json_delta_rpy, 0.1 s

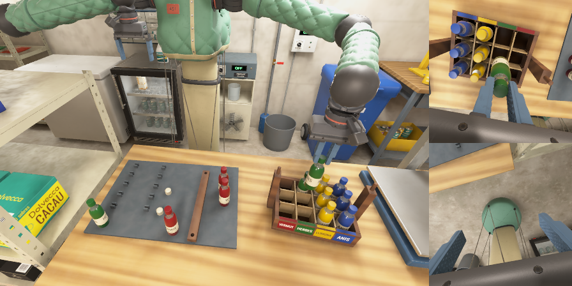R 487 -95 398, 0 0 -100, 0 -100 0, 110. L 812 573 251, 0 0 -100, -8 -100 0, 20. Base. Camera 1276 360 643, -77 -14 -62, -18 98 -1

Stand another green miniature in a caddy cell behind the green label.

{"left": {"position": {"x": 0.0, "y": 0.0, "z": -18.9}, "grip": 0.00}}
